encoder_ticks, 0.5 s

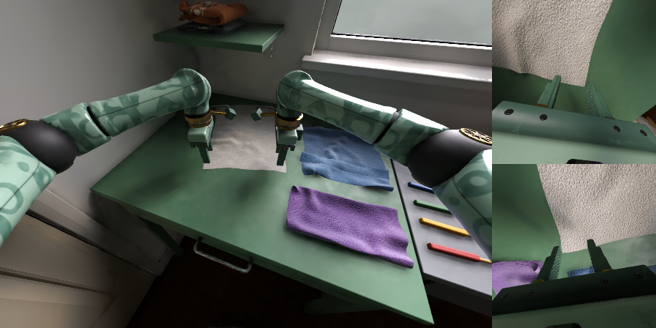R joints 99 14 -82 69 118 -113 1, 623 -68 806, -1 1 -100, 100 2 -1, 46. L joints 97 29 -80 81 119 -114 3, 613 164 807, -1 -2 -100, -100 -8 1, 46. Torso joints 169. Base. Head 5 48. Camera 226 7 1198, 67 6 -74, 9 -100 0
3175,2202,1115,2831,3392,760,2057,46,3155,2383,1139,2969,3404,749,2077,46,169,0,0,2048,2104,2593

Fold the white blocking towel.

3169,2209,1116,2835,3382,767,2051,46,3151,2383,1139,2967,3395,752,2072,46,169,0,0,2048,2104,2593
